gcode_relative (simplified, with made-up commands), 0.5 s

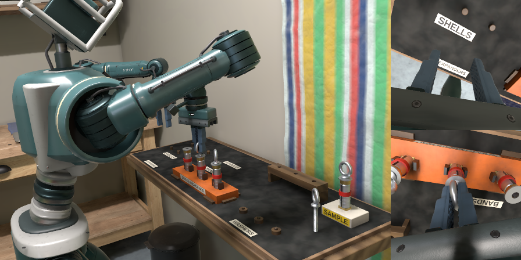R 373 -32 133, 0 0 -100, -38 92 0, 8. L 405 297 144, 1 0 -100, 25 -97 0, 42. Base. Camera -151 -1025 484, 44 86 -25, 88 -48 -8

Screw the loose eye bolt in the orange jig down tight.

T1 G91 G1 X-0.1 Y0.8 Z-0.2 A-0.2 B-0.2 C-63.7 S6.8
